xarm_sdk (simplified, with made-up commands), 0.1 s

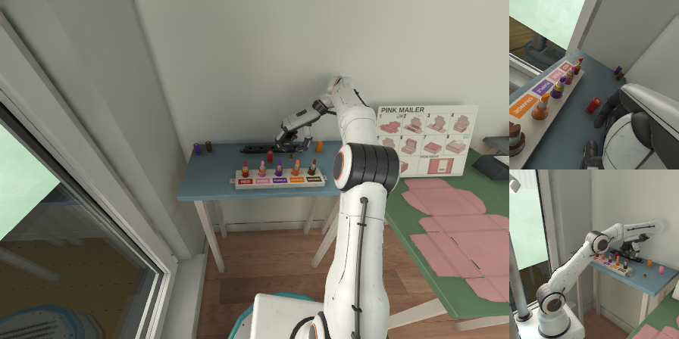R 674 94 41, -10 4 -99, -12 99 5, 13, tips 24 42 154, 25 92 156, 9 62 105, -14 58 93, -30 55 84. Base. Camera 25 167 515, 73 10 -67, 13 -99 0
arm.set_servo_cartesian([673.9, 94.0, 40.5, 177.1, -5.6, -172.7])
arm.set_gripper_position(84)
arm.move_thumb(24.4, 42.0, 154.2)
arm.move_index(24.6, 92.0, 156.2)
arm.move_middle(8.9, 61.6, 105.0)
arm.move_ring(-13.9, 57.6, 93.4)
arm.move_little(-30.5, 55.2, 84.4)
base.move(0.0, 0.0, 0.0)

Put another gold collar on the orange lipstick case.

arm.set_servo_cartesian([684.9, 90.5, 23.4, 177.1, -5.8, -169.8])
arm.set_gripper_position(82)
arm.move_thumb(24.5, 42.7, 154.2)
arm.move_index(24.2, 91.3, 156.0)
arm.move_middle(8.9, 61.7, 105.3)
arm.move_ring(-13.9, 57.7, 93.1)
arm.move_little(-30.2, 55.2, 84.4)
